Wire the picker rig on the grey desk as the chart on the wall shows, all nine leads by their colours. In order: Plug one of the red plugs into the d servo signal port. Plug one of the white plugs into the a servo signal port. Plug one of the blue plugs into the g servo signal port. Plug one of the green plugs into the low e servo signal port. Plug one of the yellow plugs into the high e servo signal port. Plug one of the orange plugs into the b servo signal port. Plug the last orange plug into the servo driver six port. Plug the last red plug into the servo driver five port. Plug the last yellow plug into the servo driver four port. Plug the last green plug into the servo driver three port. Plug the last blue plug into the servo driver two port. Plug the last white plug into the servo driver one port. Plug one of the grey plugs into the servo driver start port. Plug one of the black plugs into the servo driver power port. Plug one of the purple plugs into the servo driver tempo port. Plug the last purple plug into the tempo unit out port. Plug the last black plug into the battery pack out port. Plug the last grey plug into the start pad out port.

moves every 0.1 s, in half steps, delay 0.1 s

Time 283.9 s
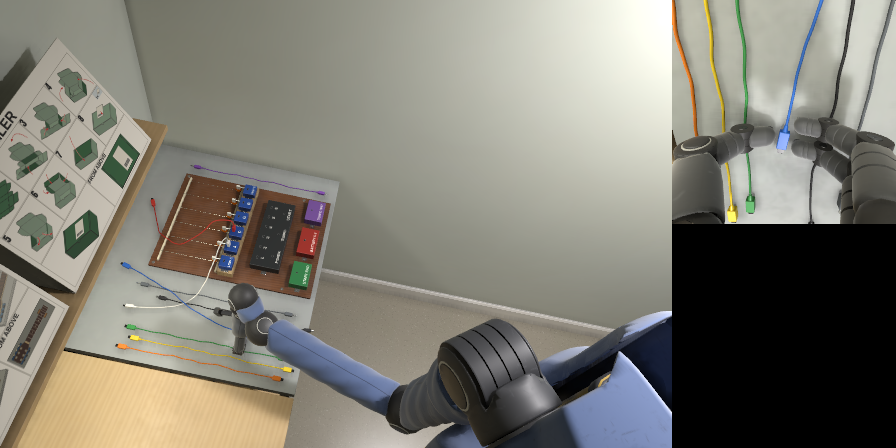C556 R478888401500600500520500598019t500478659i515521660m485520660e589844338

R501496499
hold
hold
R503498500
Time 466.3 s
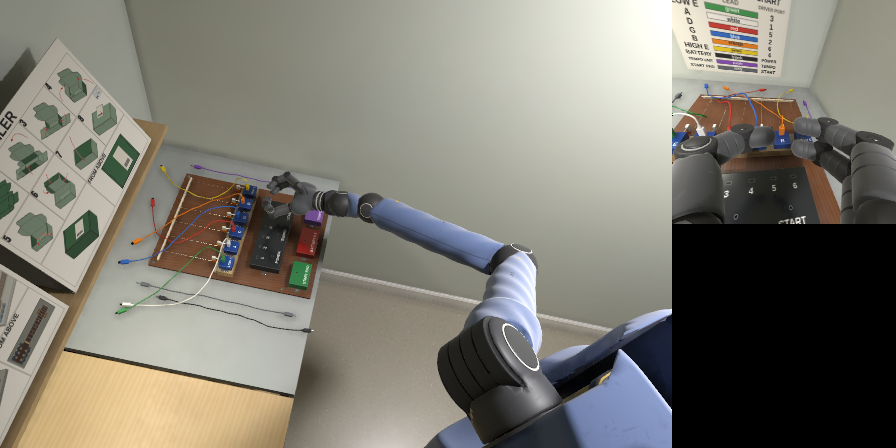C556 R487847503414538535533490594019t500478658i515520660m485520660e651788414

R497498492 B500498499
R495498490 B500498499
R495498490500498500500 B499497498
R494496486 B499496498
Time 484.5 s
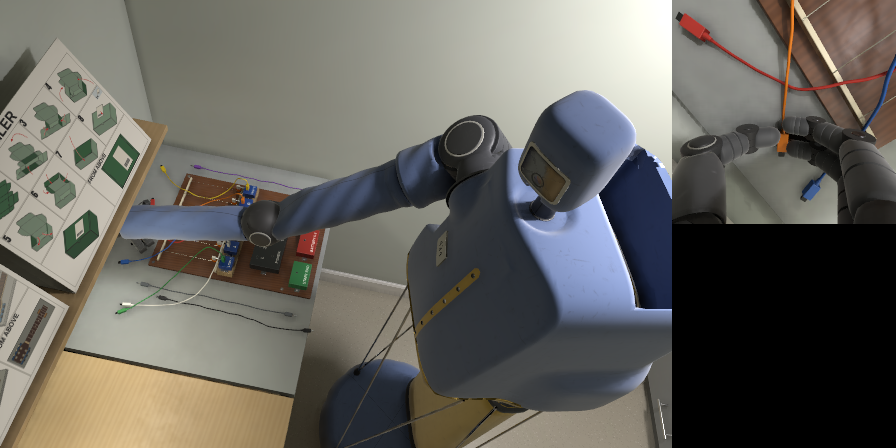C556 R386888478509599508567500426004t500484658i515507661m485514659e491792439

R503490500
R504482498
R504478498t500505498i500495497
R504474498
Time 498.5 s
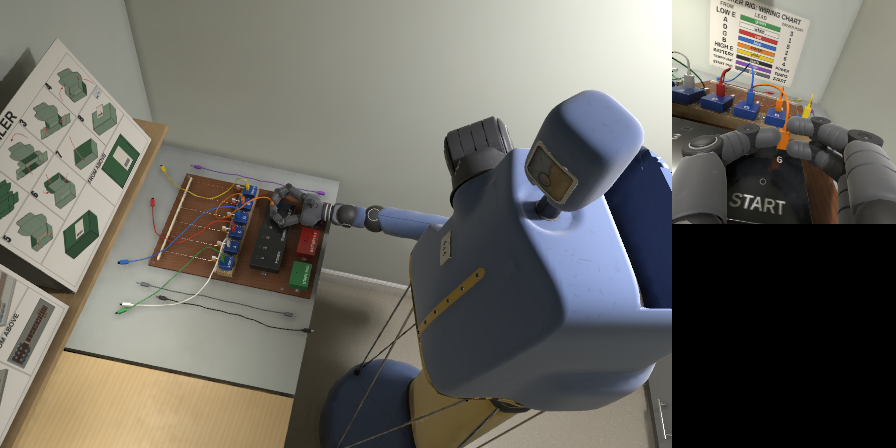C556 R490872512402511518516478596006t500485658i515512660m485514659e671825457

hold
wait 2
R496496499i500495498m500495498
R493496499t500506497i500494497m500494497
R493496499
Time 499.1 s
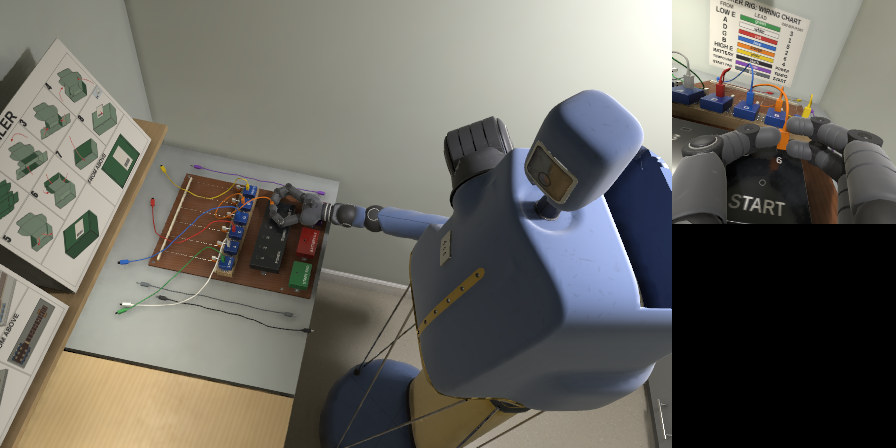C556 R489872512402511518516478596005t500485658i515512660m485514659e670825457

R496498499m500494497
R497500497
hold
R499500499
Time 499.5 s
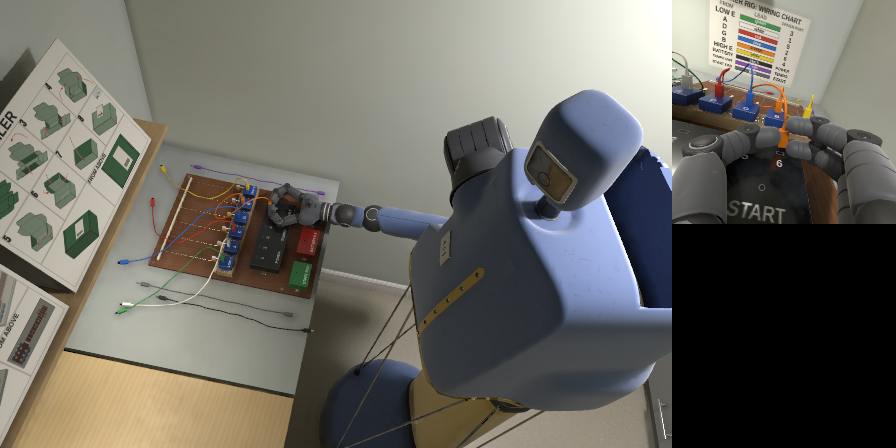C556 R489872512402511518516478596005t500485658i515511660m485514659e670826457

hold
R496500499
hold
R496500499
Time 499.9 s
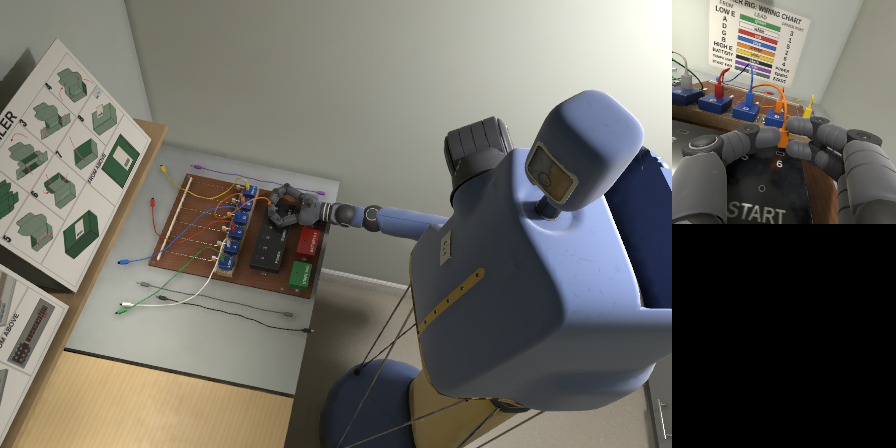C556 R488872512402511519516478596005t500485658i515511660m485514659e670826458

R496500499
R496500496
hold
R500498494
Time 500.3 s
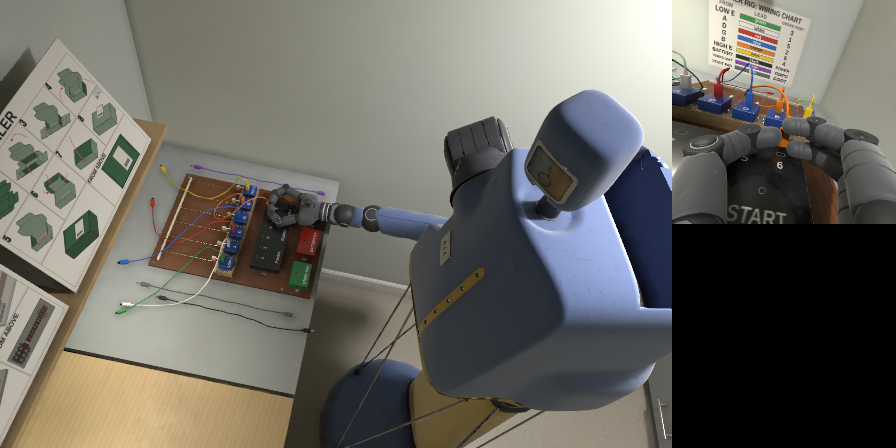C556 R488872512402511518516478596002t500486658i515507657m485514659e669826458

R501500493i500499500m500492496
hold
hold
R500500500
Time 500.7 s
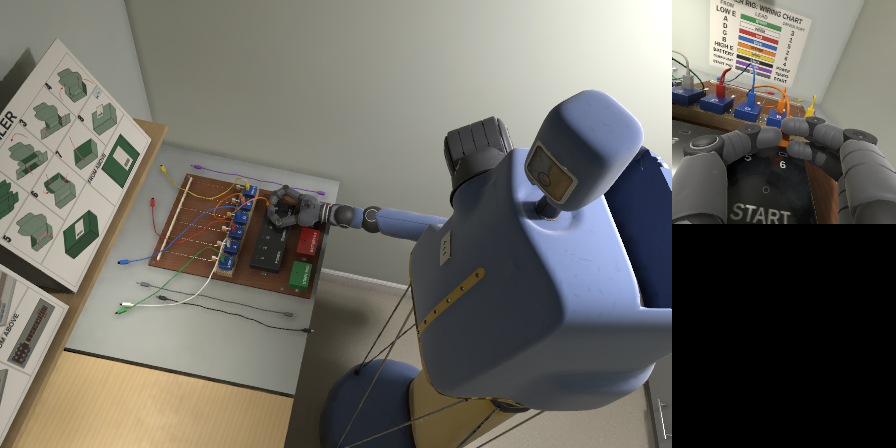C556 R488873511402511518516478596001t500486658i515506657m485514659e669826457

hold
R500502500
R500502500
hold
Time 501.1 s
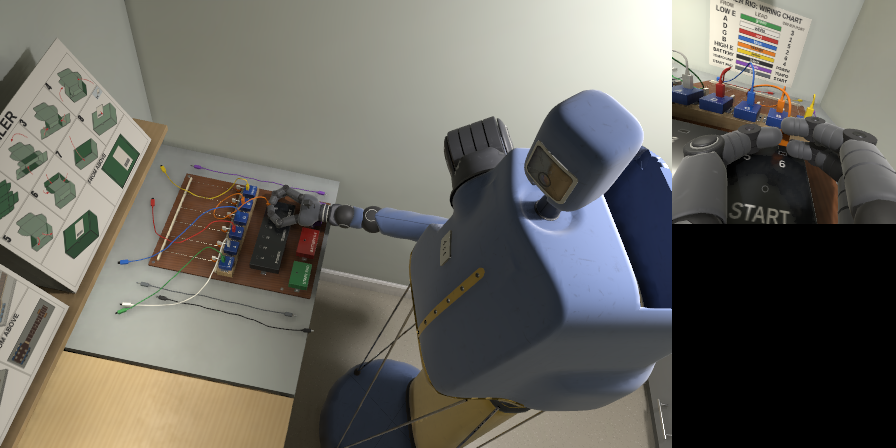C556 R488873512402511518516478596001t500486658i515506657m485514660e669826457

hold
hold
hold
R501498499
R503498500
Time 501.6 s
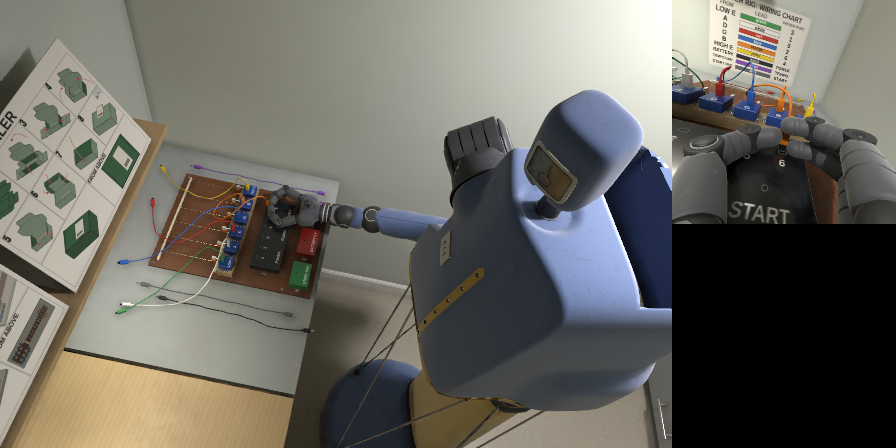C556 R488873512402511518516478596001t500486658i515506657m485514660e669826457

R504498501
R504498501
hold
R504498498
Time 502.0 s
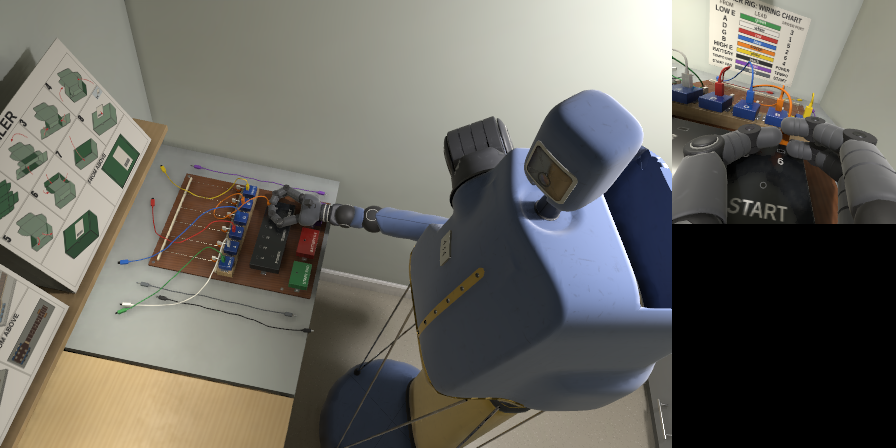C556 R489873512402511518516478596001t500486658i515506657m485514660e670826457

hold
R504498498
R503500497
R501500496
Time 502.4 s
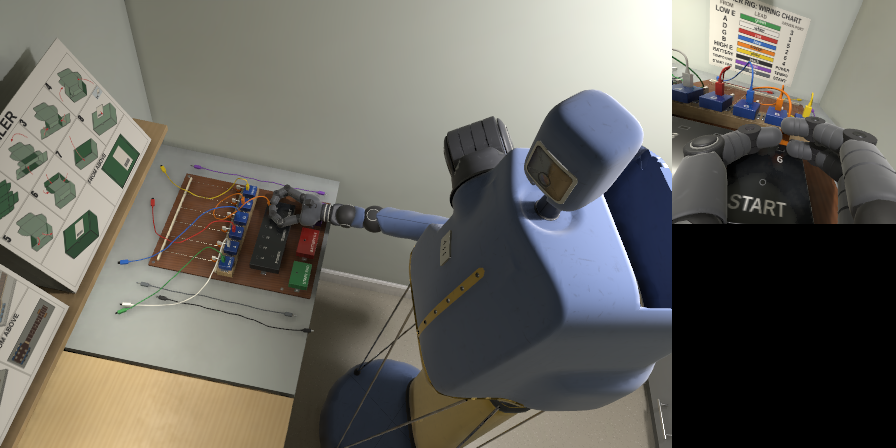C556 R489873512402511518516478596001t500486658i515506657m485514660e670825457

R501500496
R501498496
R501498496
R501500496
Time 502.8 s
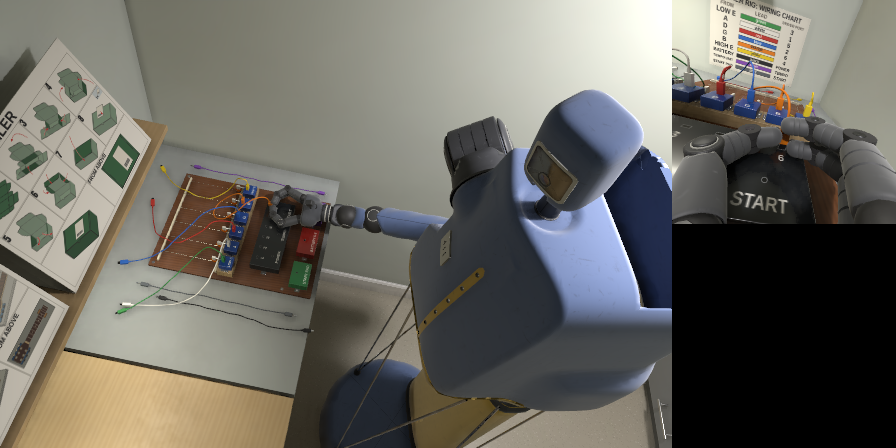C556 R490873512402511518516478596001t500486658i515506657m485514660e670825457

hold
hold
hold
hold
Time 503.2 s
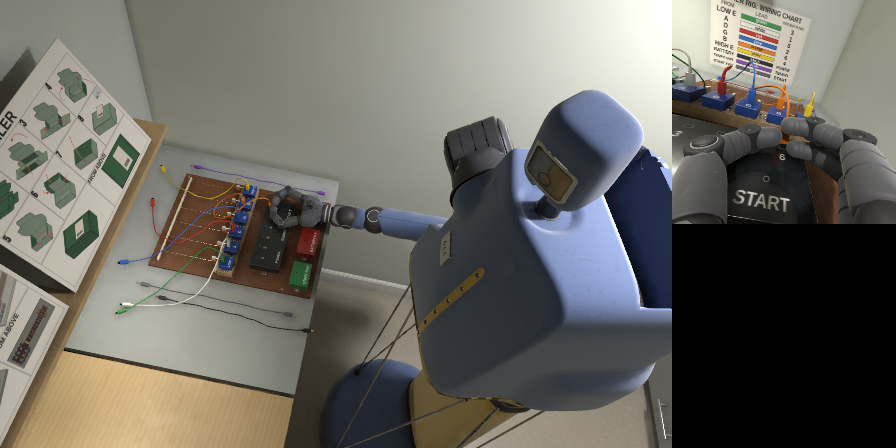C556 R490873512402511518516478596001t500486658i515506657m485514660e671825457

R500498500497500500500
R501498499494500500500
R503500500494500500500
R503500500494500500500
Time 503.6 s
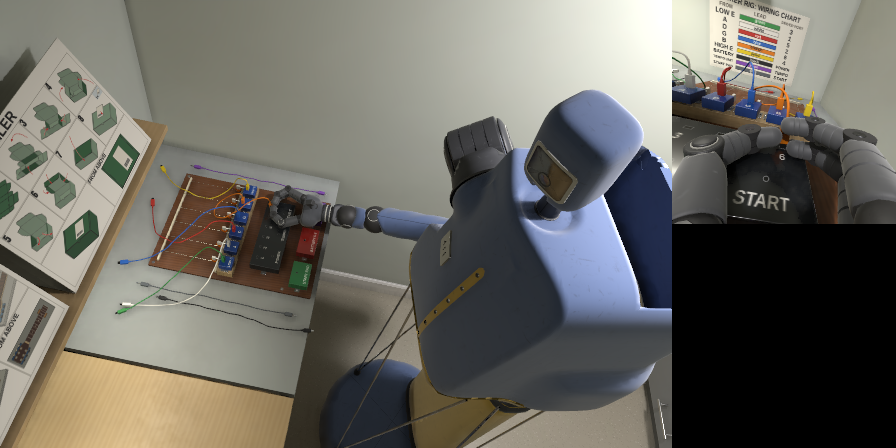C556 R490873512402511518516481597001t500486658i515506657m485514660e671825456

R503500500494500500500
R503500500494500500500t500506498i500499500m500491496
R501500499496498502500
R501502499
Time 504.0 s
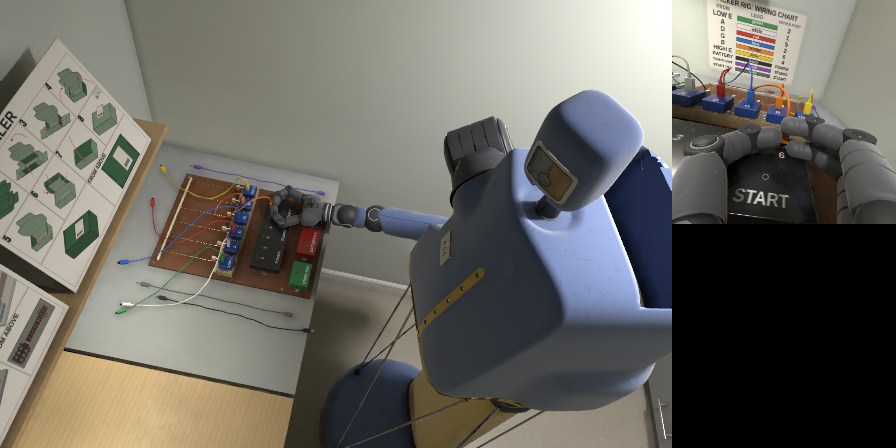C556 R490874512402511517516485598001t500486659i515505657m485514660e671825457

R500502500497500500500
R500502500497504500500
hold
hold
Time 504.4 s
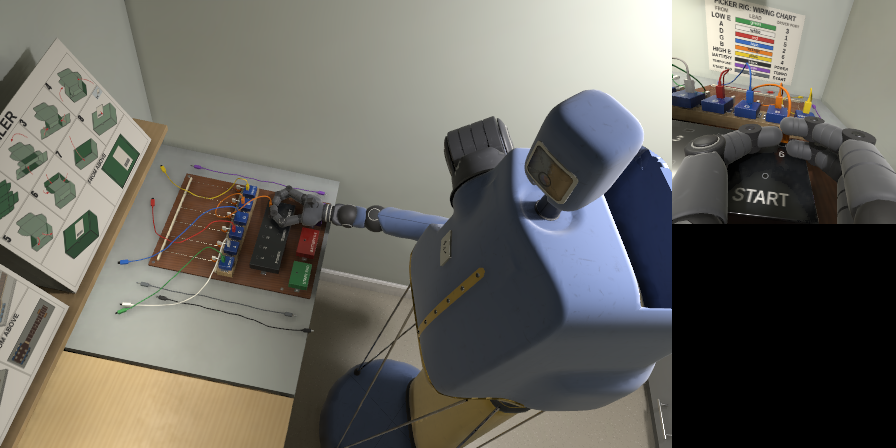C556 R491874512402511518517487598001t500486659i515505657m485514660e670826455

R500500497t500505497i500499500m500492496
R500496497t500502499m500497499
R497496497t500499500i500501500m500501500
Rt500498500i500503500m500502500
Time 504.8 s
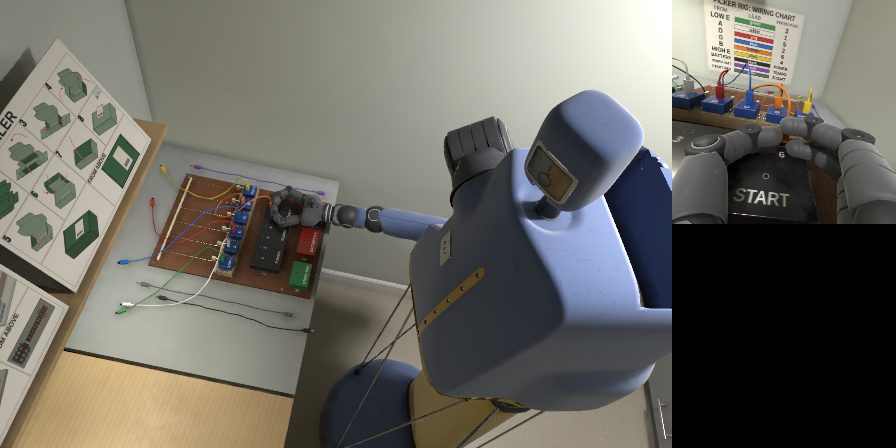C556 R490874512402511518517487598001t500486659i515504657m485514660e670826455

R496496499504500498500t500496500i500505500m500504500
R497494500507498495500t500495500i500505500m500505500
Rt500495500i500509502m500506500
R499494499t500497499i500508502m500501500
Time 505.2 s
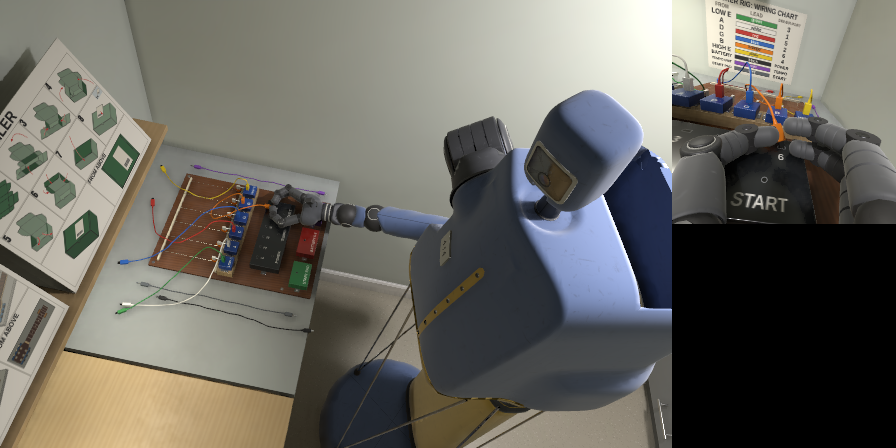C556 R490873512402513518516484597011t500481660i515511657m485519660e671825457

Rt500499499i500507502
R496494499m500498500
R493496499i500502501
R492498500
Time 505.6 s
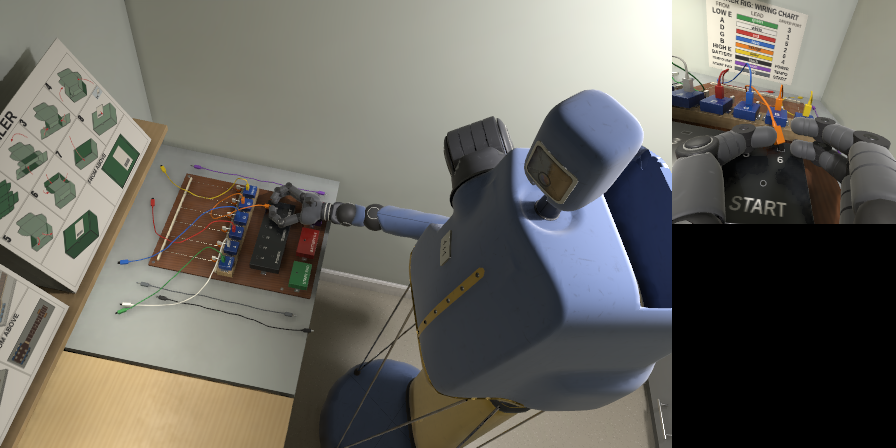C556 R489872512402513518516484597015t500480658i515517659m485518660e670826457

R494500500i500501501
R496498499
hold
hold
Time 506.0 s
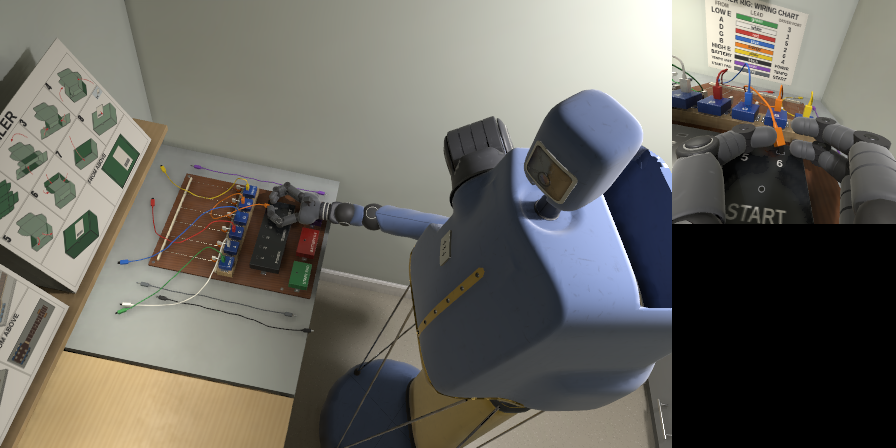C556 R488873513402513518516484597016t500480659i515518660m485518660e669826457

R499498499
hold
hold
hold
